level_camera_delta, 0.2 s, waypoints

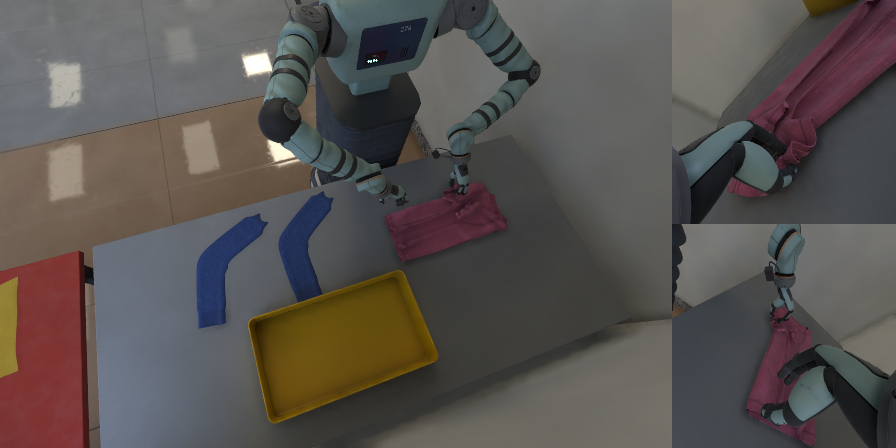R 215 896 459, 0 100 0, 100 0 5, 37, tips 13 15 104, 18 64 105, 3 65 105. L 474 987 566, 0 100 -1, -44 1 90, 6, tips 14 -34 100, 17 -50 103, 4 -55 103. Base. Camera 998, 4 92 39, 100 -4 0

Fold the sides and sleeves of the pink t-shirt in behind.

R500500500500500500501t500500500i500500500m500499500 L500501500500500500496t499500501i500502500m500503500 B500500500
